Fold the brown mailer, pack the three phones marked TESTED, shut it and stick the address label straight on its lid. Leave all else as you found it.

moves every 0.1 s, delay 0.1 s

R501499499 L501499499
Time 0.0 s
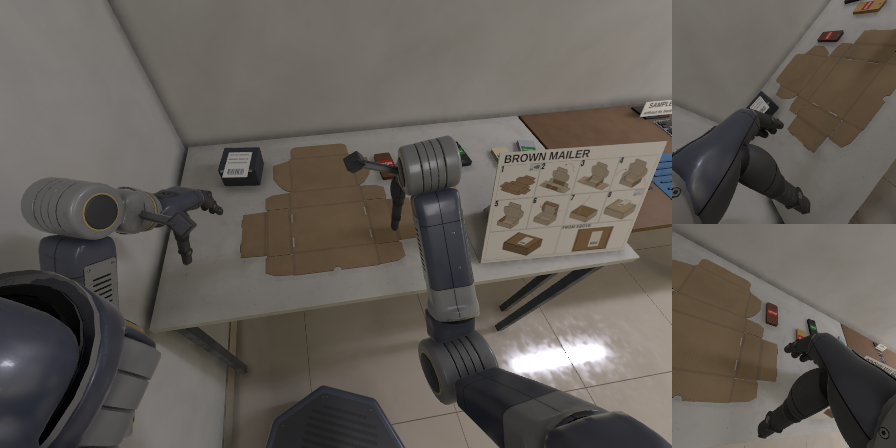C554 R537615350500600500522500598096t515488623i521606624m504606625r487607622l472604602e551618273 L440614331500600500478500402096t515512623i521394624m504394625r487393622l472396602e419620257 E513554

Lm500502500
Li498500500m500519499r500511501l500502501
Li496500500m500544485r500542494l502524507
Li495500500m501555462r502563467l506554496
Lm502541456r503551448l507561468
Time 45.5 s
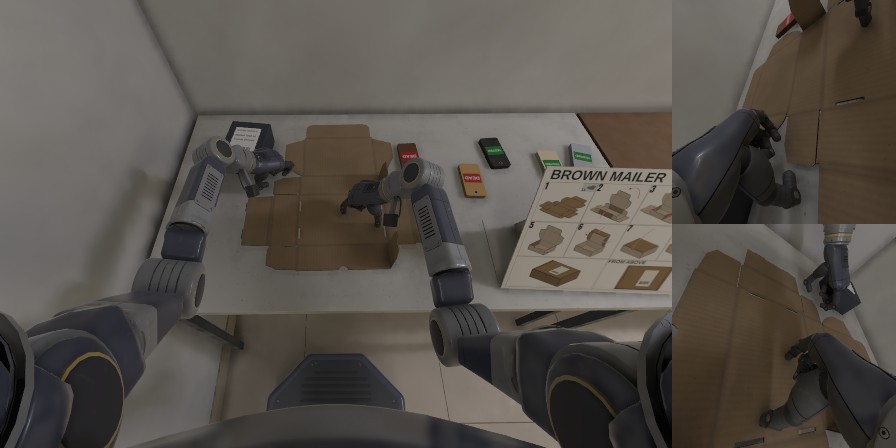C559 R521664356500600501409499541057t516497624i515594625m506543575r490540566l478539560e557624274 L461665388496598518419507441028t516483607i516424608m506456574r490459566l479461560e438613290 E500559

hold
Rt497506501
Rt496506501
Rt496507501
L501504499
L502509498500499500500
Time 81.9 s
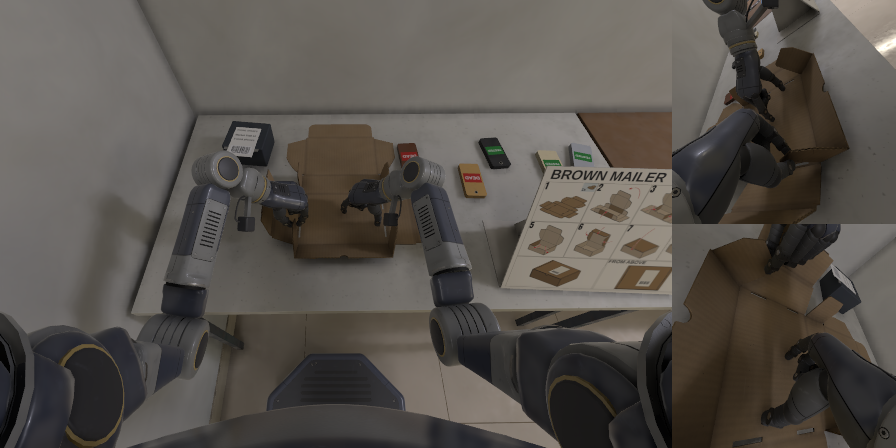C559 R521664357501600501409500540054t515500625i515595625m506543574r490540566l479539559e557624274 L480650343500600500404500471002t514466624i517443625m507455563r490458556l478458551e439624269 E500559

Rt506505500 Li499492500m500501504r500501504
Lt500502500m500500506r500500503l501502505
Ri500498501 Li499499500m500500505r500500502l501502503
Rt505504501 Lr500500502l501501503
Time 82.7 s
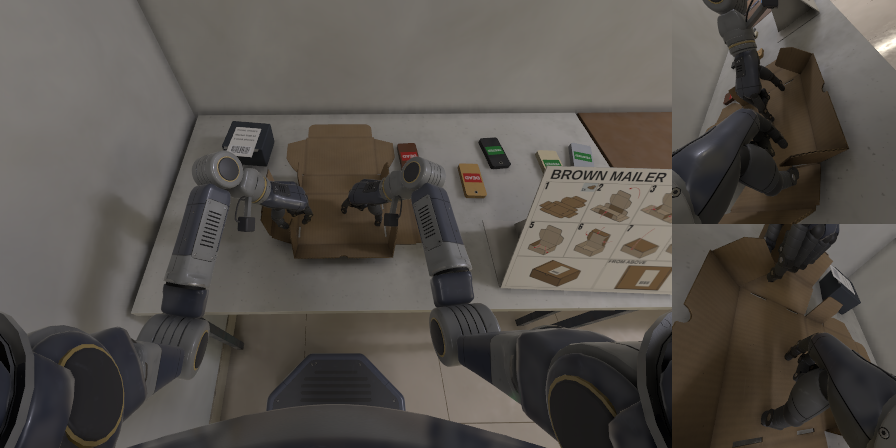C559 R521664357500600501408499540054t515499624i515594626m506543574r490540566l479539559e557624274 L480650343500600499404500471018t515476624i515430625m507457574r490460565l478461559e439624269 E500559

L500465507500501500500
L500463519500502500500
L500471532500503500500
L501486544500504500500
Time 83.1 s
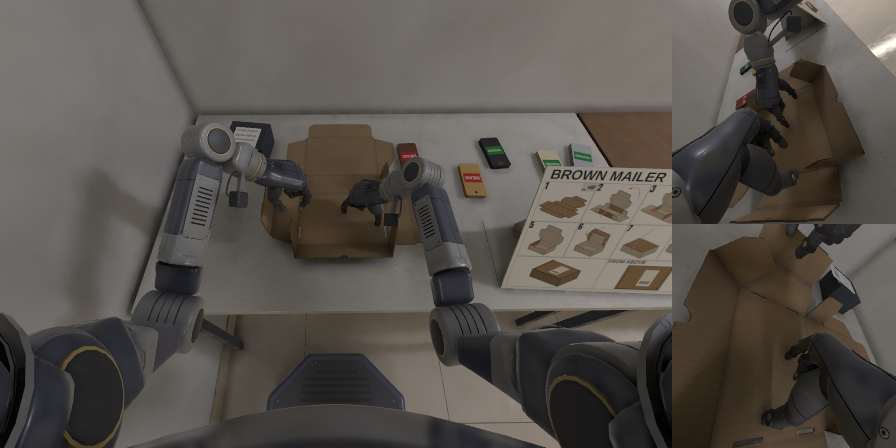C559 R521664357500600501409500540055t515499625i515594626m506543574r490540566l479539559e557624274 L480635349500600500404500473018t515476624i515430625m507457574r490460566l479461560e437620278 E500559

L500497551500503500500
L500500553501503500500
L500502551501503500500
L500505548501503500500
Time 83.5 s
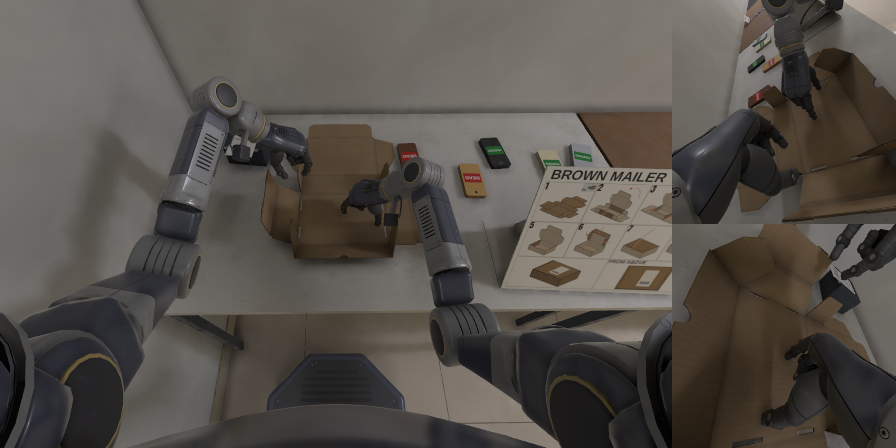C559 R521664356500600501409500541055t515499625i515594626m506543574r490540566l479539559e557624274 L480633371500600499402500478018t515476624i515430625m507457574r490460566l479461560e436607296 E500559

L500512538501502500500
L500520523501501500500
Rt505504500 L500520510
L500511503
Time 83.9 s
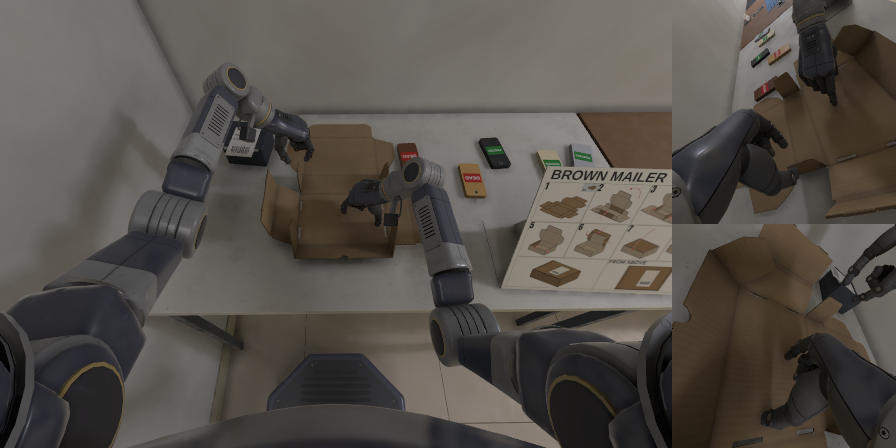C559 R521664356500600501409500541055t515499625i515594626m506543574r490540566l479539559e557624274 L479639384501600499402500481018t515476624i515430625m507457574r490460566l479461560e441595308 E500559

Ri500499500 L500503500
hold
Ri500499500
hold
hold
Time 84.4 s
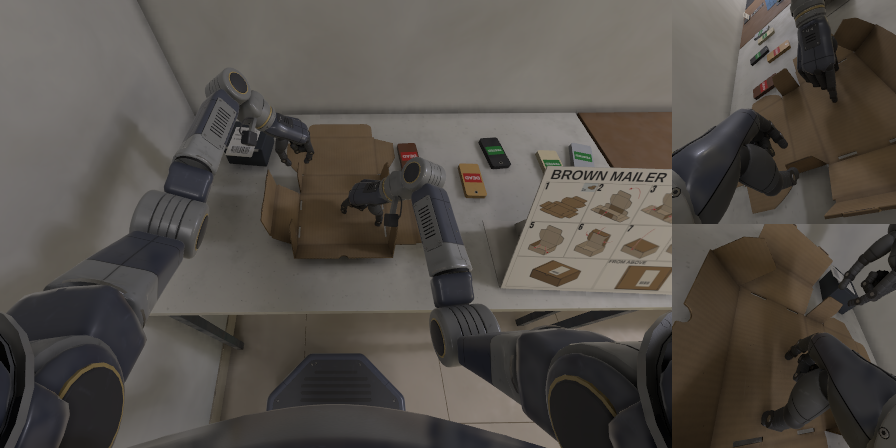C559 R521664356500600501409499540055t515499624i515595625m506543574r490540566l479539559e557624274 L479641385500600500402500481018t515476624i515430625m507457574r490460566l479461560e442595308 E500559

L500502500
Rt505504501
Rt506504502
L501500500
Rt506505502
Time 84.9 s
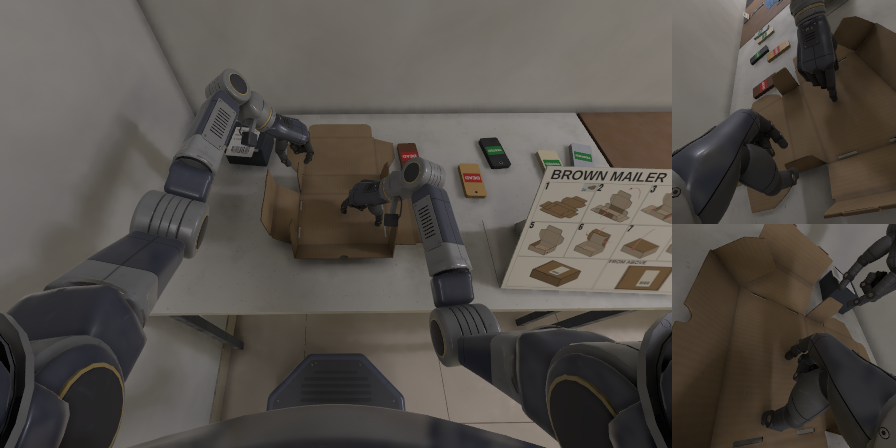C559 R521664356500600501409500540055t515499624i515595625m506543574r490540566l479539559e557624274 L479641385500600500402500481018t515476624i515430625m507457574r490460566l479461560e442595308 E500559

Rt506505501 L501501500t500497500i500503500
L500509500t500495500i500505500
L500519500500501500500
L500522499t500496500i500505500
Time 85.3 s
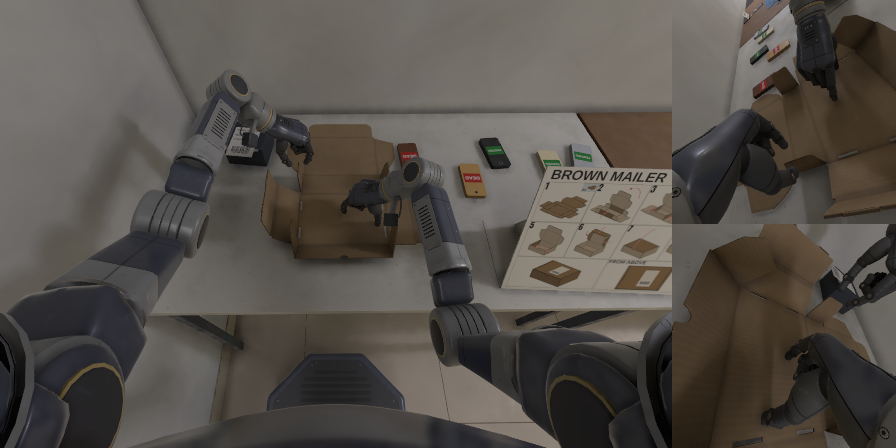C559 R521664356500600501409500540054t515499625i515595625m506543574r490540566l479539559e557624274 L479643385500600500402500481014t515474624i515432625m507457574r490460566l479461560e442595308 E500559

L500519500t500496500i500505500
L500511500i500505500
L501503499t500496500i501505500
Lt500496500i501505500
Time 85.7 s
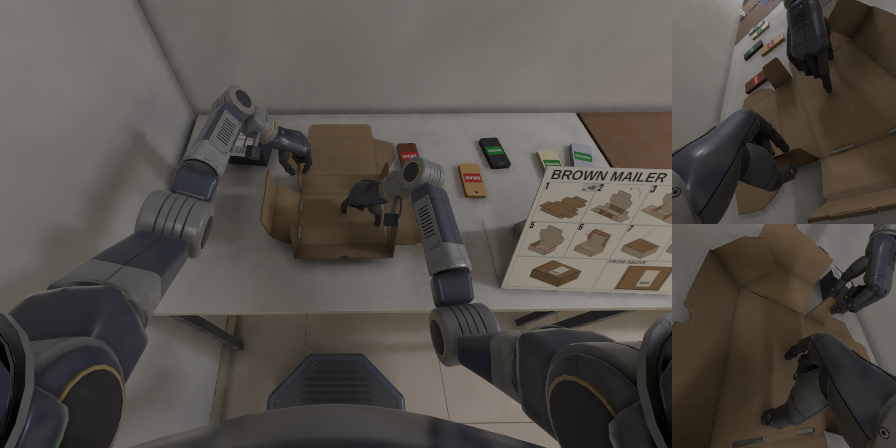C559 R521664356500600501409500540054t515499625i515595625m506543574r490540566l479539559e557624274 L479651385501600500402501482006t515469624i515438625m507457574r490460566l479461560e444595309 E500559

Lt500496500i501505500
Rt505504500 L500500500t500496500i500505500
Lt500496500i500505500
L501500500t500496500i501505500
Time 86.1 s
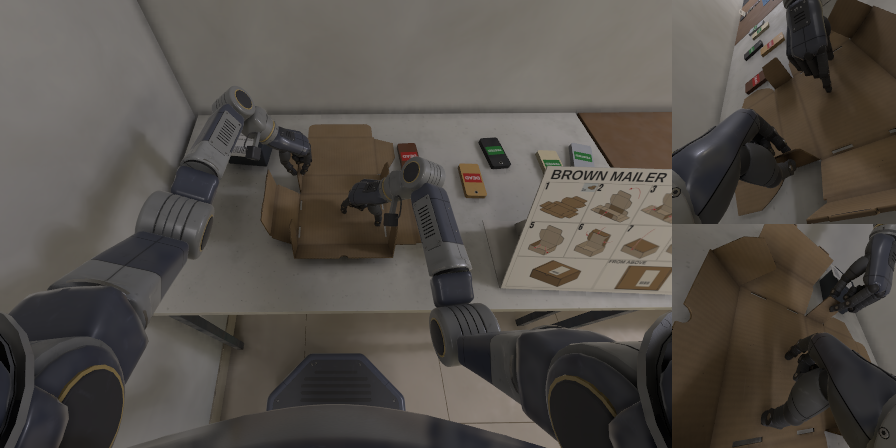C559 R521664356500600501409500540054t515499625i515595625m506543574r490540566l479539559e557624274 L479651385500600500402500482000t515464624i516444626m507457574r490460566l479461560e443595308 E500559

Rt506504501 Lt500496500
Lt500497499i501505498
Ri501499501 Lt501488496i502513495m500500498r500499498l500500498
L500502500t502480491i503520490m500500497r500500497l501500497
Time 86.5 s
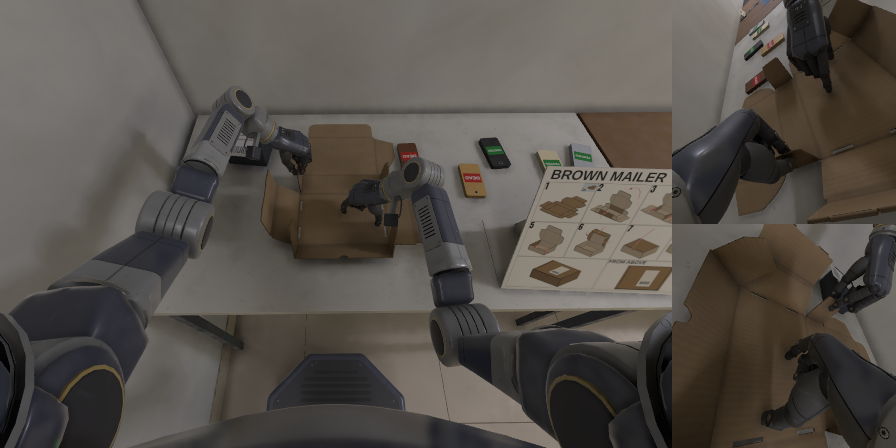C559 R521664356500600501409500540055t515499624i515595625m506543574r490540566l479539559e557624274 L479651385501600500402501482000t515462625i517447626m507457574r490460566l479461560e444595308 E500559

L501503499t503478490i504521489m500500497
L501501492500501501500t503478491i504522490m500500497r500500497l501499497
Ri500499500 L501498484500502501500m500500497r500500497
L501498479500502500500i504522490m500500497l500500498
